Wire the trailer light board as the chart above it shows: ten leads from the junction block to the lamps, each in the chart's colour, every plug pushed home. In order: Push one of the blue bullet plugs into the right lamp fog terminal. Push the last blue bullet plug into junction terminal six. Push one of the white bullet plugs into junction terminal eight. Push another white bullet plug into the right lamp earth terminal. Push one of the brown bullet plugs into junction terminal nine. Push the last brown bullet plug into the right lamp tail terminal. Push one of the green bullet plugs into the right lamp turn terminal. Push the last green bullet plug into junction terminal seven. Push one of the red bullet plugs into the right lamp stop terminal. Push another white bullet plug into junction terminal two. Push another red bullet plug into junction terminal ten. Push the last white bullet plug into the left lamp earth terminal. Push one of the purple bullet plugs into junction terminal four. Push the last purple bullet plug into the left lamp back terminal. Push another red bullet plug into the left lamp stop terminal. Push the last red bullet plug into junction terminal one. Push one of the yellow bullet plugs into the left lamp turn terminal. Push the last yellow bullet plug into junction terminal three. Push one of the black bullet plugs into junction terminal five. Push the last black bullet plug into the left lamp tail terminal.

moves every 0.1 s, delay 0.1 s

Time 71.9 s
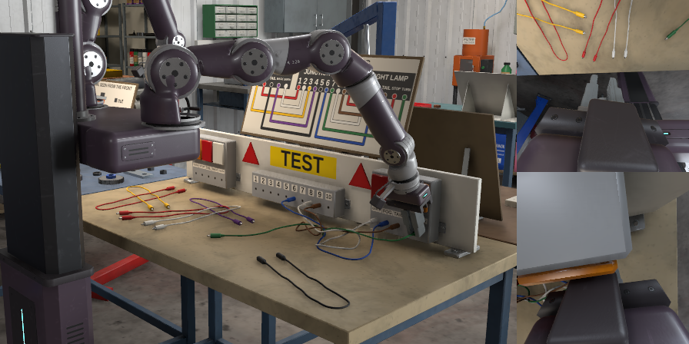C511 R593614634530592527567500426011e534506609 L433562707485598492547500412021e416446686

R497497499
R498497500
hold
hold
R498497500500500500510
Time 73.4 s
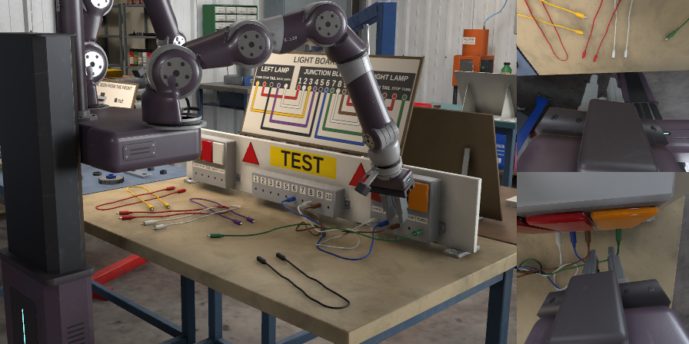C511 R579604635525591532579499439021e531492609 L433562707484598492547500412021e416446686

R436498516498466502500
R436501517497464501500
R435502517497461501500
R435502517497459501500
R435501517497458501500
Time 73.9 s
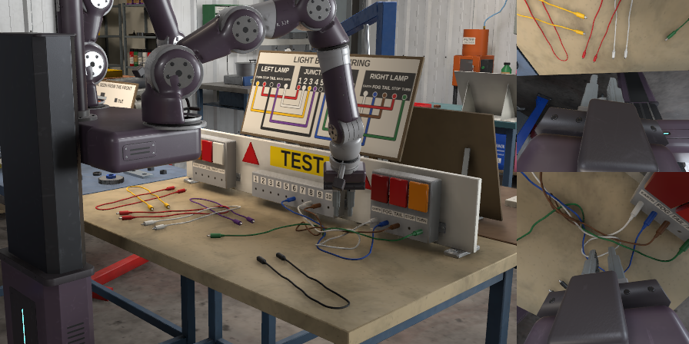C511 R547604644501593535600499499021e526484614 L433562707484598492547500412021e416446686

R436501516496457500500
R437501516496458499500
R437502516497458499500e481497538 Le500501500
R438502516498460499500
R439502515498461499500
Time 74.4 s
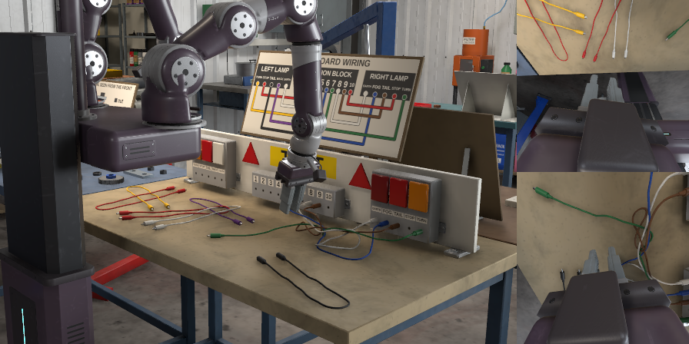C511 R514605652481596521573499569021e517481630 L433562707484598492547500412021e416446686

R439502515498463498500
R440502515499465498500
R440504514500466499500
R442507513500467499500
R455509509500474499500
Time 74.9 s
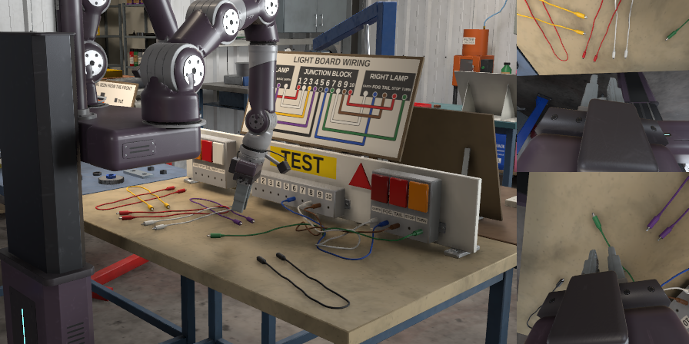C511 R484607660476597504516500599021e497481651 L433562707484598492547500412021e416446686

R470510505500483500500
R485507501501491501500
hold
R500499499
R500499499500501500500
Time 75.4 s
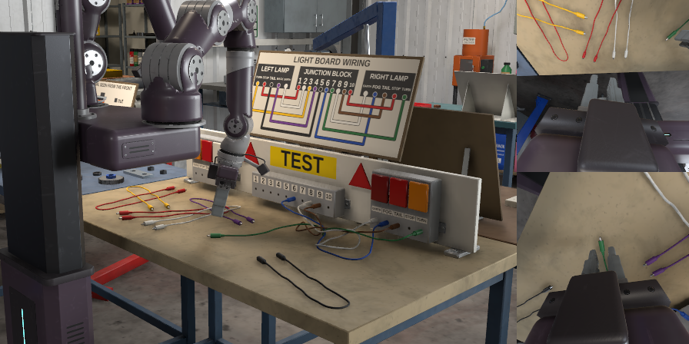C511 R473610663476597499494500600021e485485659 L433562708485598492547500412021e416446686

hold
hold
hold
hold
R500499498
hold
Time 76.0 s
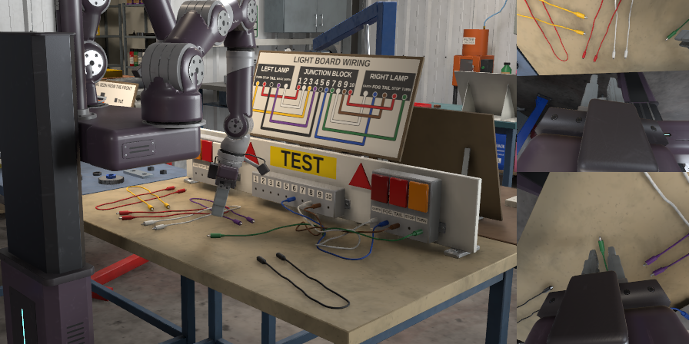C511 R473610663476597499494500600021e485485659 L433562707485598492547500412021e416446686

R500500498
hold
hold
R500499499
R501505498 Le496504496
R502515497
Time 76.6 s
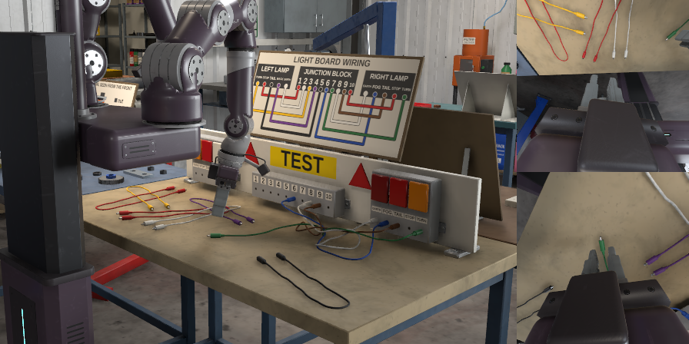C511 R473610662476597499494500600021e486485659 L433562707485598492547500412021e416446686

R502523496500501500500
R502526498
R501524498
R501517499
R500510500
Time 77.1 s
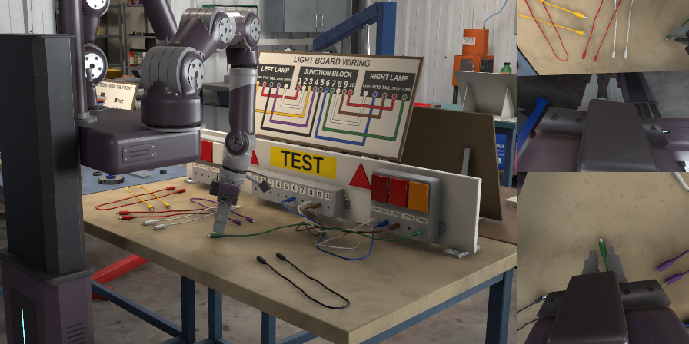C511 R474622661476597499495500600021e488496660 L433562707485598492547500412021e415447685

R500506500
R500503499
hold
hold
hold
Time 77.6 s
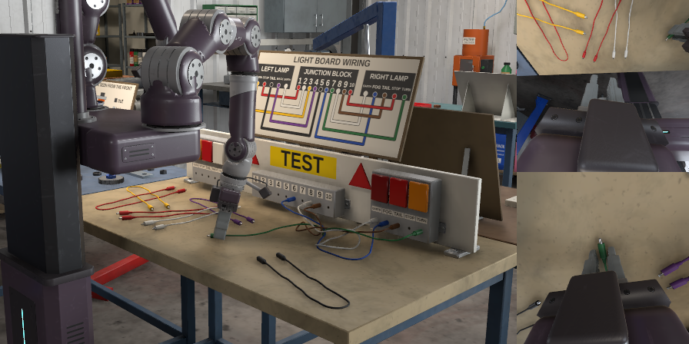C511 R474625661476597499495500600021e488499660 L433562707485598492547500412021e415447685

R500501499500500500479
hold
hold
hold
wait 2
R500487500
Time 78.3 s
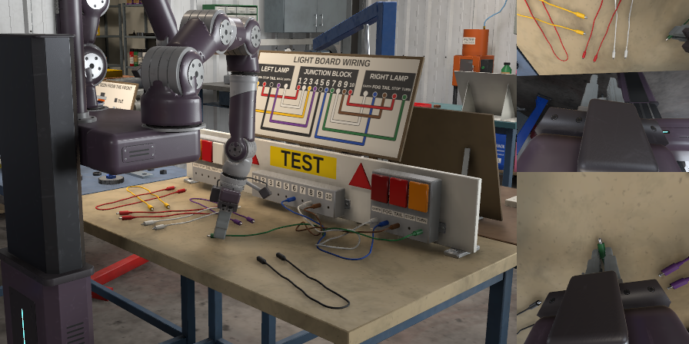C511 R474625661476597499495500600011e488499660 L433562707485598492547500412021e415447685

R501471500500503500500
R503459501500515500500
R505457501500528500500
R508465503500537501500
R511476505500541501500
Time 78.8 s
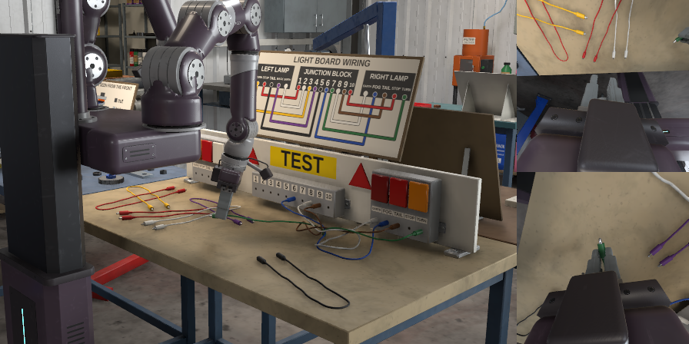C511 R476608663477597506523499597011e488481654 L433562707485598492547500412021e415447685

R514485509500542501500
R516490511500542500500
R519494514500543500500
R521496516500542500500
R524498519500542500500
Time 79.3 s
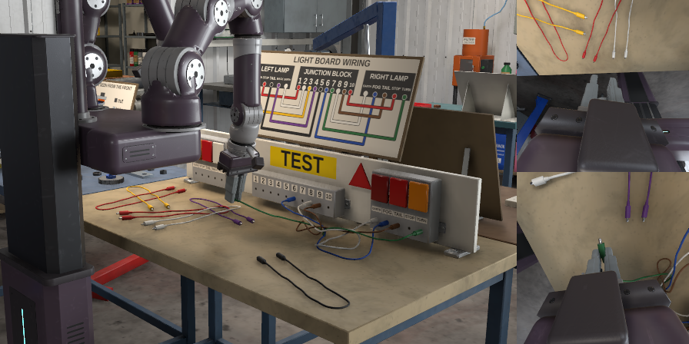C511 R484602668486597519581500559011e489477650 L433562707485598492547500412021e415447685

R527499522500542499500
R532502526500542499500
R535504529500542500500
R539506532501541500500
R543508536501540499500
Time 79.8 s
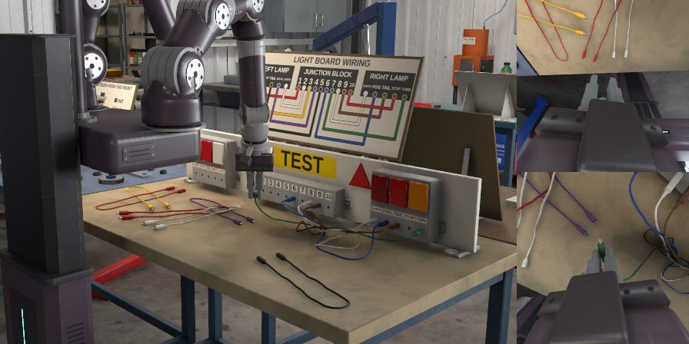C511 R499603680503597523599501485011e490480652 L433562707485598492547500412021e415447685

R544513537500538499500
R541516536500534499500
R532516529500523499500
R522514518501512499500
R511509508501505499500
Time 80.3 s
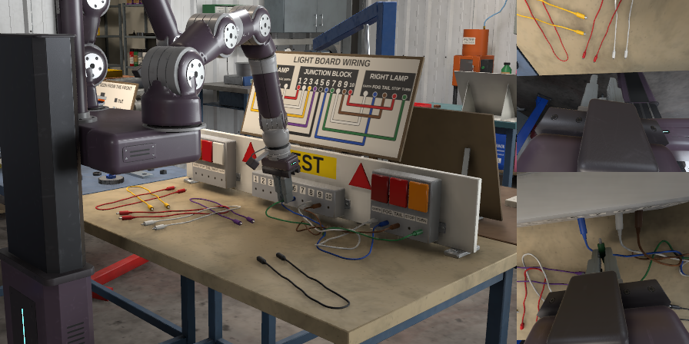C511 R519611698516597516571500430011e494494659 L433562708485598492547500412021e415447685

hold
hold
hold
hold
hold
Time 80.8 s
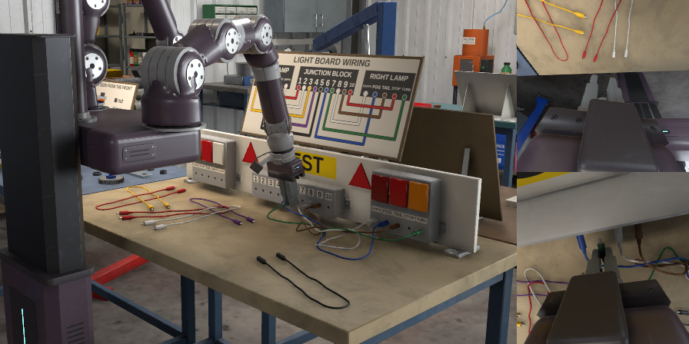C511 R522614700517597516568500426011e494498659 L433562707485598492547500412021e415447685

hold
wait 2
R503498502
R507498505
R507499506
R506499505
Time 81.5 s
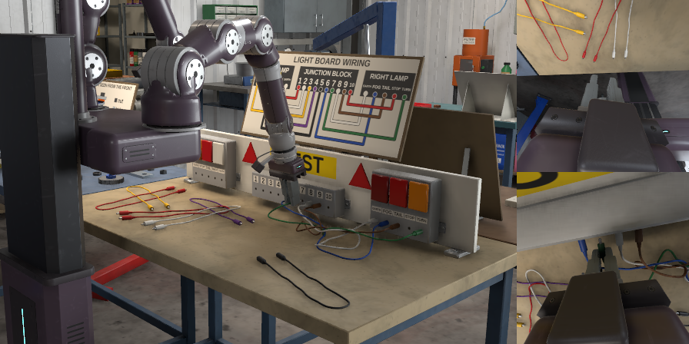C511 R523614702517597516568500426011e495499660 L433562707485598492547500412021e415447685

R507499505
R508498507
R510496508501500499500
R511495509
R511497509
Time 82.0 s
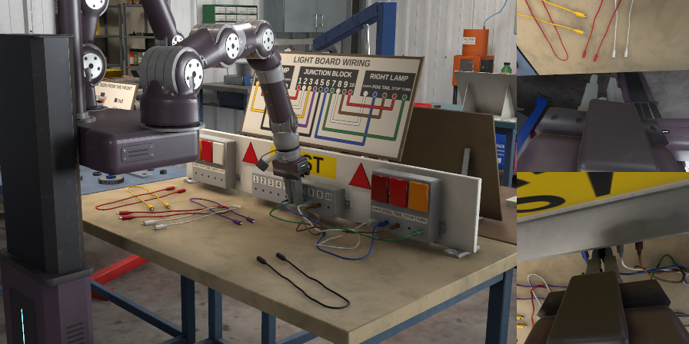C511 R525614704516598514568500427011e496502660 L432562707485598492547500412021e415447685

R509501508
R509502507
R508502506
R504500503
R500498499
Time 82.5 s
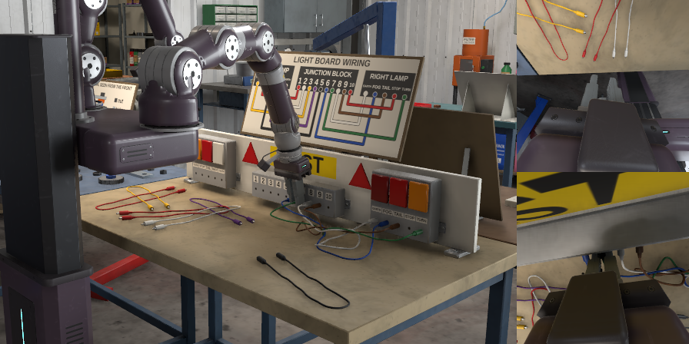C511 R526614704516598515568500427011e497503660 L432561707485599492547500412021e415447685

hold
R500497499
R500497499
hold
R500497499501500499510
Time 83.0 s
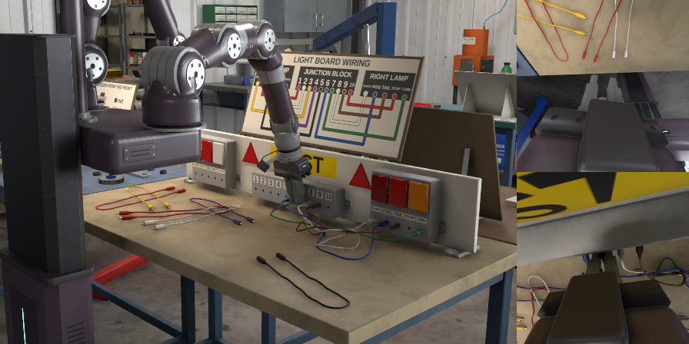C511 R526614704517597516568500427011e496501660 L433562708485598492547500412021e415447685

hold
hold
hold
R499498498 L500501501500499499500
R498487492 L504511509502492497500
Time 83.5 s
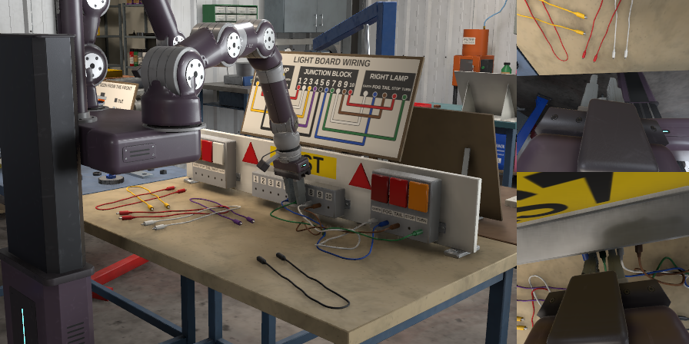C511 R526613704518597516568500427021e496501660 L433562707485598492547500412021e415447685

R496475485499499501500 L509523519505483494500
R497467472496495503500 L514534530508472491500
R500466459493489506500 L517541537509463491500
R504468450491485508500 L518543539508458495500
R506472445489483509500 L518543538505456498500
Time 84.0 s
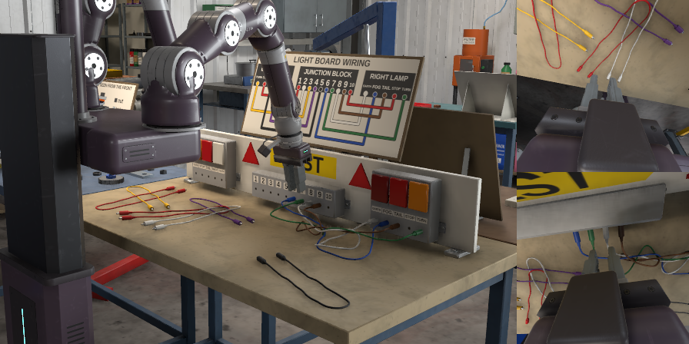C511 R525601693513598513574499432021e497486653 L438576719497600497576500436021e420456697

R507475443490481507500 L518543537502455499500
R507476443492480505500 L518543538502455499500
R507476442494480503500 L516544539502457500500
R507476442496480501500 L514543537503462500500
R507477443498480500500 L508536529503472500500
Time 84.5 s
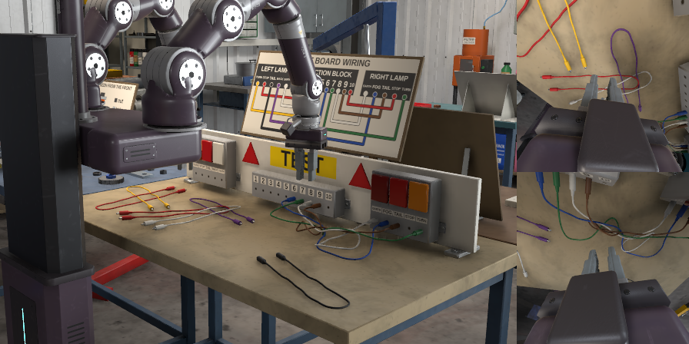C511 R530588665501600502592500461021e503471638 L448599740499600499599501510021e430479716

R507477443499481500500 L503525520503483499500
R507476443499484500500 L500513510502492499500
R507476442499486500500
R507477443501491500500
R507478444503495500500
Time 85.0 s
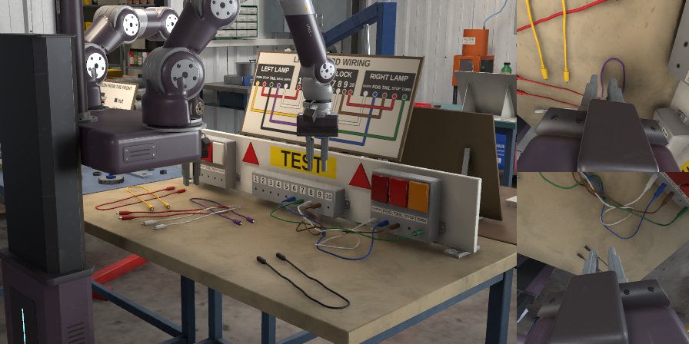C511 R534575636501600502600499492021e502458617 L450611749499600501592501538021e432492722

R507478445505498500500
R506478447506499500500
R505483457506500500500
R503488470504500500500
R501494484502500500500
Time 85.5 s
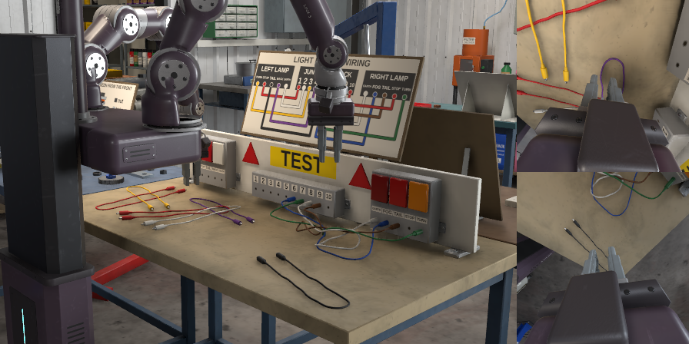C511 R538564609501599512600500497021e498450597 L450611749499600501592500538021e432492722

hold
R499499499
hold
hold
hold
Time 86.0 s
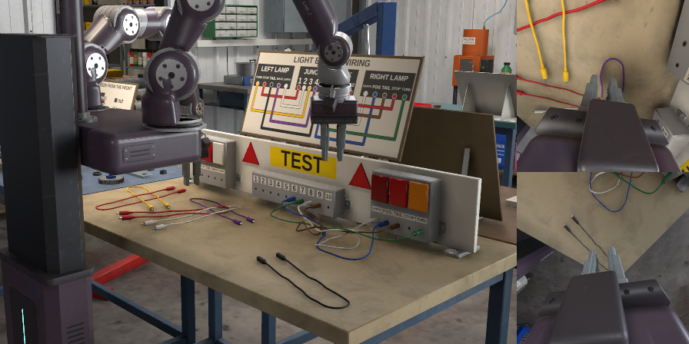C511 R538563605501599514600500497021e497449594 L450611749499600501592500538021e432492722

R498499499 L499498499
L499498499
hold
hold
L498510498501499500496
L497520497
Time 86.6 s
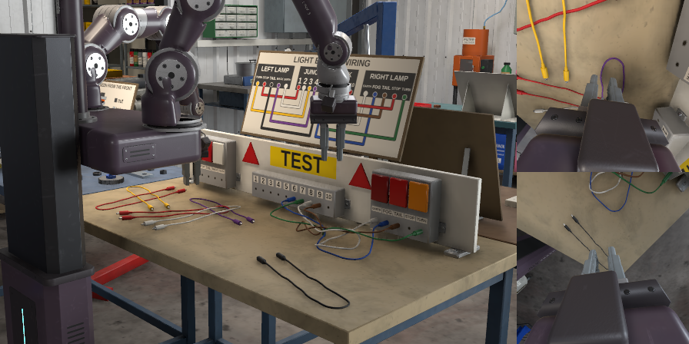C511 R538563605501599514600500497021e497449594 L450611749499600501592500538021e432492722

L497522497500499500500
L498517499
L498514499
L499512499
L499511499
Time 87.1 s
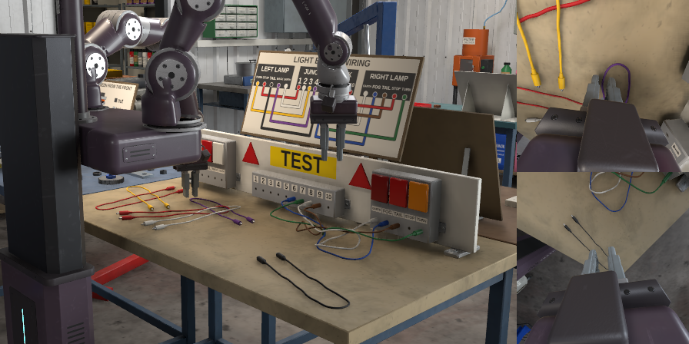C511 R538563605501599514600500497021e497449594 L450621748499600502592500540017e433500723

L499511499
L499509500
L499505500
L500503500500500500484
hold
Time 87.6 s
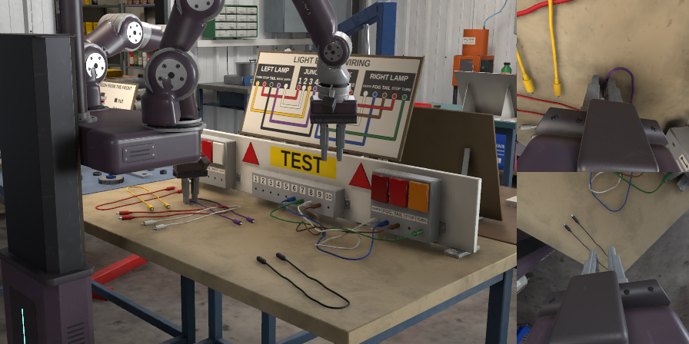C511 R538563605501599514600500497021e497449594 L449625748499600502592500540017e434504724

L499503500
hold
hold
hold
L498486499
L498468499
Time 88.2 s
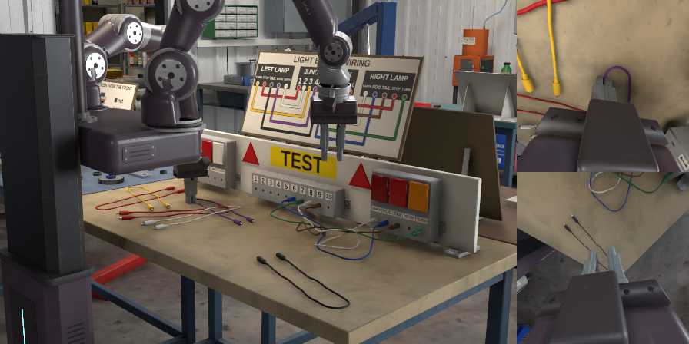C511 R538563605501599514600500497021e497449595 L450625748499600501592500540003e434503724

L498450499
R498499498500500500500 L498442498500500499500
L499438499502500498500
L499438499503500497500
R499499500 L499439500505500496500
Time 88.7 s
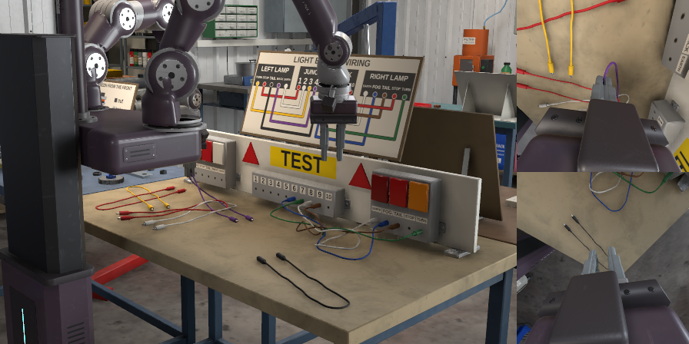C511 R538563605501599514600500497021e497449594 L449601748501600504592497539003e430482718

L499440500507501495500
L499439500508503495500
L499438499509505495500
L499438498510507495500
L499439497510510495500
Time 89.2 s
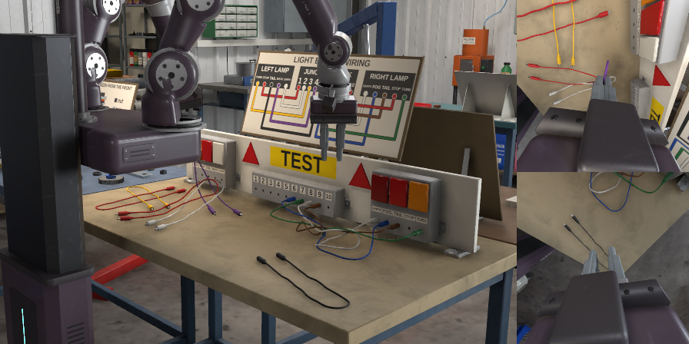C511 R538563605501599514600500497021e497449595 L449569748511598517592484535003e419458702

L500439496510512496500
L501440492509513498500
L502444481507514500500
L503451470505516501500
L505466456503517501500
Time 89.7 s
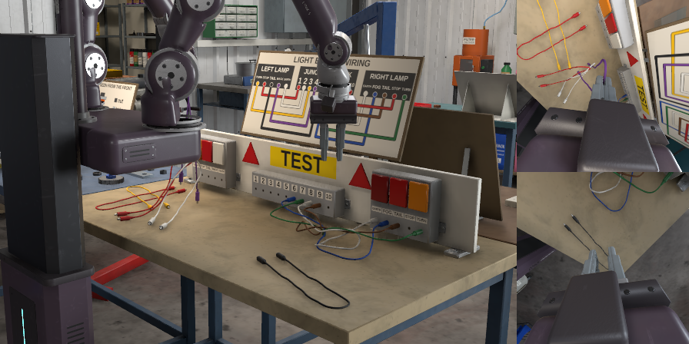C511 R538563605501599514600500497021e497449595 L450538743521593531596474510003e405443681

Re499500500 L506481446502518501500e478488465
L507494441501519501500e479490472
L508501439499520501500e480495477
Re499500500 L508506438499521500500e481498483
L509510439498521500500e484500489
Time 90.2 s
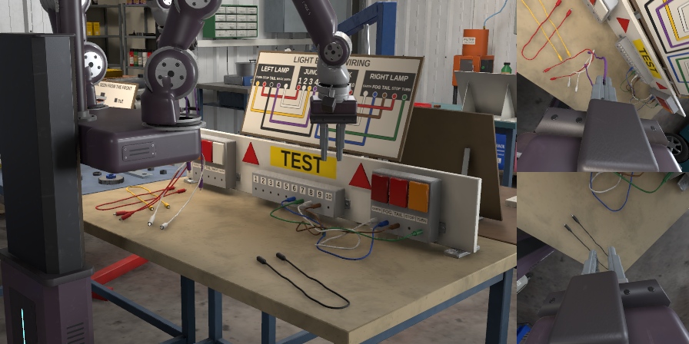C511 R538563605501599514600500497021e497449595 L454529716529592527595477478003e393438663

L513518444497520501500e498501499
Re503498500 L517528450497519502500e504502503
Re502497500 L523536458497518502500e534504513
L526541465497517504500
L528543468497516506500
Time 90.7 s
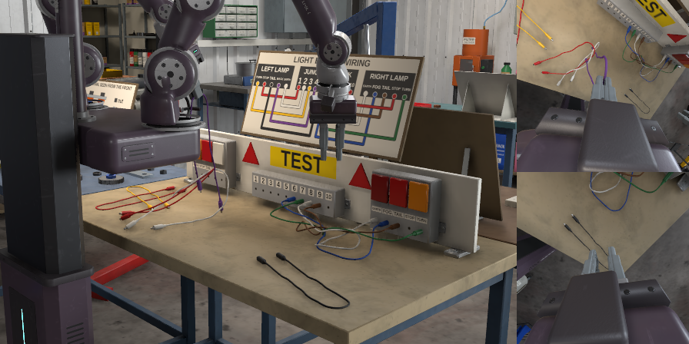C511 R538563605501599514600500496021e498449595 L462541689533593515582479447003e396439664

L528543468497515506500
L527542467497512506500
L527542467497510507500
L527541467497508507500
L527541467497505507500
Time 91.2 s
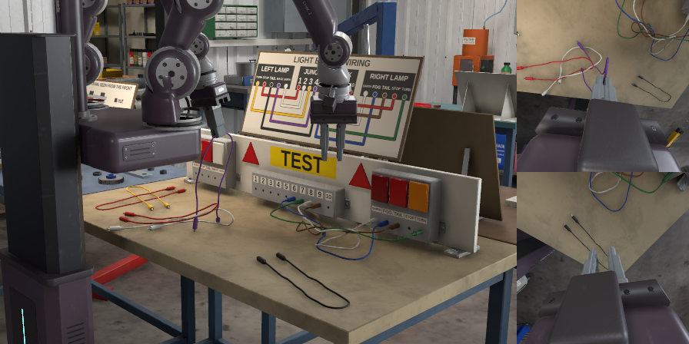C511 R538563605501599514600500497021e498449595 L477564673522597504570487430003e428449666

L527541468498503507500
L528541469498502507500
L528540469498501506500
L527540468499500506500
L527540468500500505500
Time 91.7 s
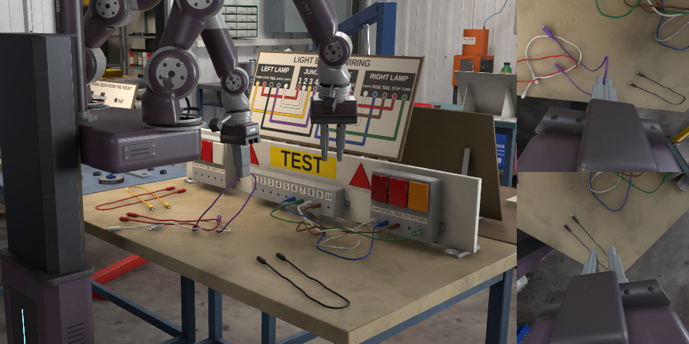C511 R538563605501599514600500497021e497449595 L493586656508600500568495427003e452469658

L528541469500500504500
L528541469499500502500
L527541469499500501500
L527542469
L526540471
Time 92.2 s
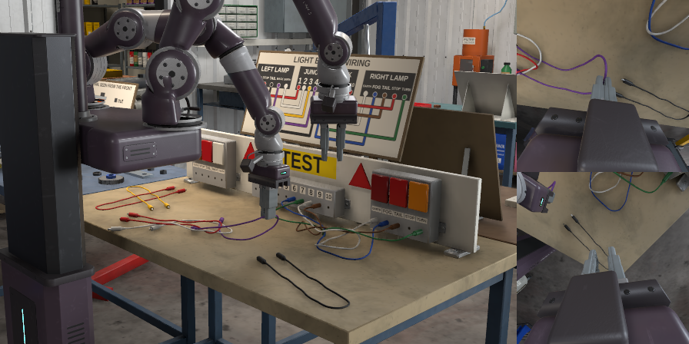C511 R538563605501599514600500497021e497449595 L509610638499600501568501427003e467502646

L520531477
L513521485
L506513492
L501508497
L499504500
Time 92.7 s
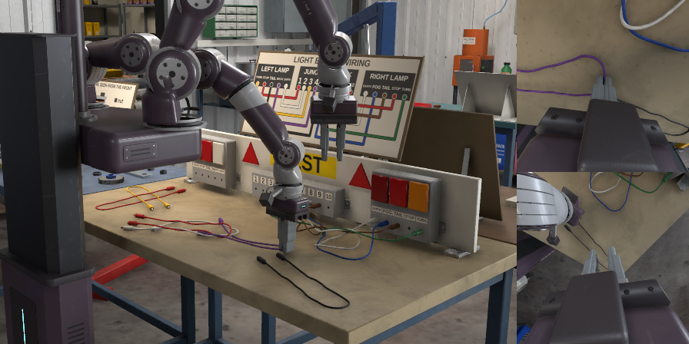C511 R538563605501599514600500497021e497449595 L517623629499600500568501427003e468518642

L499501500
hold
hold
hold
hold
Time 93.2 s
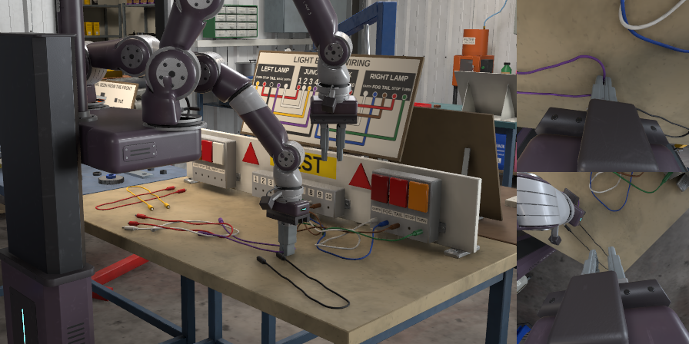C511 R538563605501599514600500497021e497449595 L517625629500600500568500427003e468519642

L498499501
hold
hold
hold
L499499501500500500526
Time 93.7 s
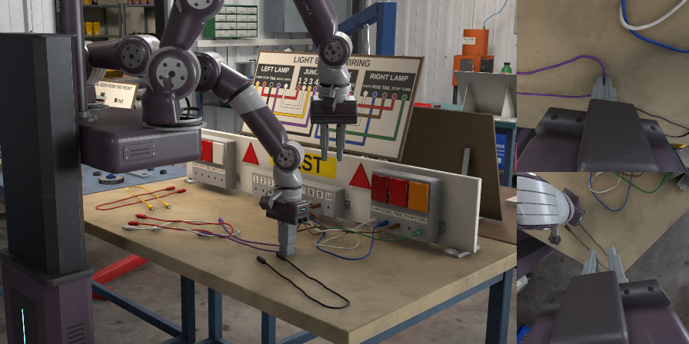C511 R538563605501599514600500497021e497449595 L517625629500600500568500427003e468519642

L499497501
L499490500
L499481500
L499466500
L498455500
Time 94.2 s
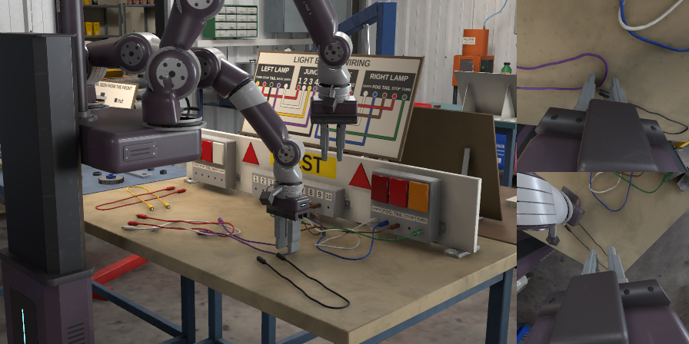C511 R538563605501599514600500497021e497449595 L517621629500600500568500427029e468515642

L498453500
L498460500
L499476500
L499490500
hold
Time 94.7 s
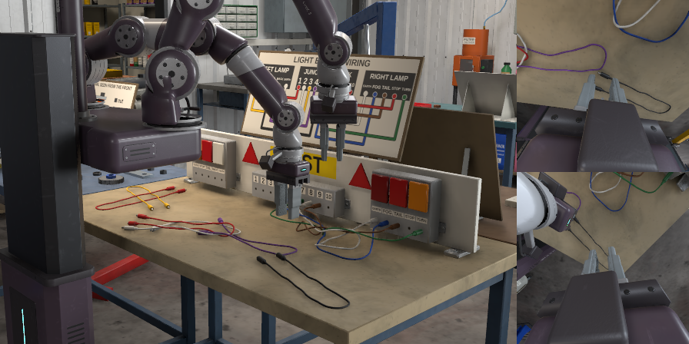C511 R538563605501599514600500497021e497449595 L517601629500600500568500427029e466498643

hold
L489501507500491500492
L478503514501480500500
L470503519501469500500
L467504522501461499500
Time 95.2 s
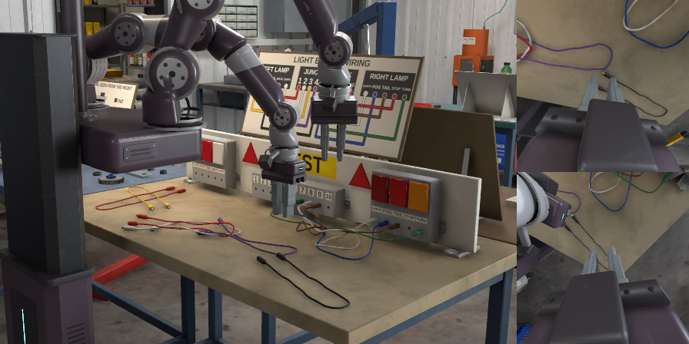C511 R538563605501599514600500497021e497449595 L512602633500600500581500441021e464493645

L466504522501457500500
L468504521501456500500
L469503521501456500500
L469504521501456500500
L466506522501456501500
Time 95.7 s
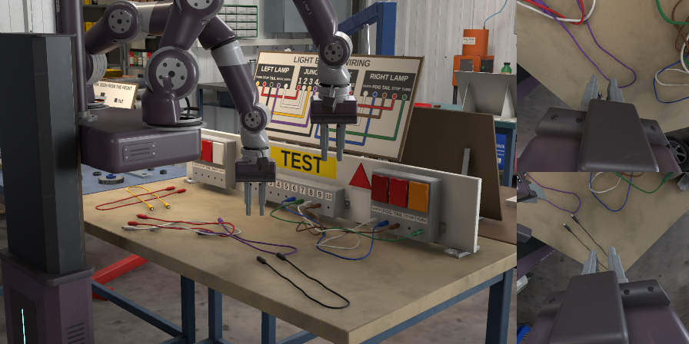C511 R538563605501599514600500497021e497449595 L497604643500600501600500508021e462487650

L466508523501458501500
L472512519501468501500
L480513514501481500500
L489509508500491500500
hold
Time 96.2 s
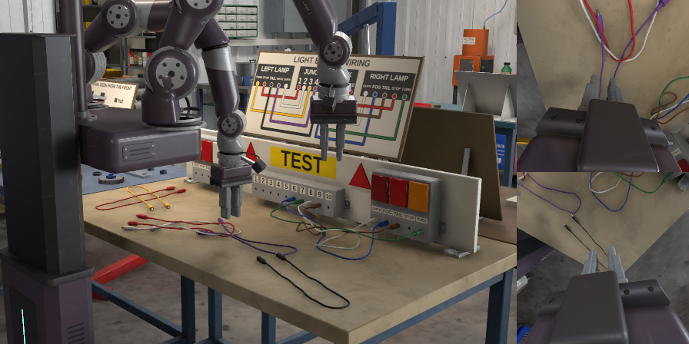C511 R538563605501599514600500497021e497449595 L483610654499600501575500566021e460487656

hold
hold
L499509498501500500496
L499520497
L498522497500499500500
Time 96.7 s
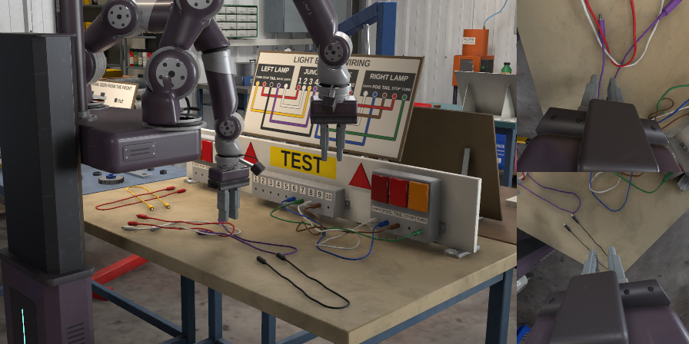C511 R538563605501599514600500497021e497449595 L482612654498600502573500568017e461489656

L499517498
L499513499
L498511500
L499510500
L499509500
